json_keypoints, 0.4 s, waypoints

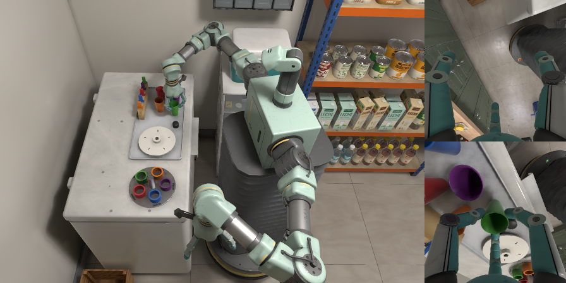R 366 -419 83, 0 0 -100, -24 97 0, 40, tips 0 -29 146, 24 13 146, -24 14 146. L 359 361 289, 0 0 -100, 0 -100 0, 142, tips 0 82 147, 71 -41 147, -71 -41 147. Base. Camera 455 731 1275, -15 -59 -79, -98 21 3
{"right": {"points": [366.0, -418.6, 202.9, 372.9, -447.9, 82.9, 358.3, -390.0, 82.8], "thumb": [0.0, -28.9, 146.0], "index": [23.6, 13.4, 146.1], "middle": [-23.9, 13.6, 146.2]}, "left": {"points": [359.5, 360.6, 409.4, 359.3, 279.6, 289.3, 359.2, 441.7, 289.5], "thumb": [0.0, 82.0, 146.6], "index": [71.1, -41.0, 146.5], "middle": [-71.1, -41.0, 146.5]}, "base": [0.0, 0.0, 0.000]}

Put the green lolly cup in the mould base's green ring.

{"right": {"points": [398.3, -360.5, 243.0, 403.3, -382.7, 123.0, 392.3, -338.8, 122.9], "thumb": [0.0, -21.1, 143.5], "index": [13.9, 8.0, 142.6], "middle": [-13.9, 8.0, 142.6]}, "left": {"points": [359.4, 360.7, 409.4, 359.1, 279.8, 289.3, 359.0, 441.9, 289.5]}, "base": [0.1, 0.0, 0.000]}
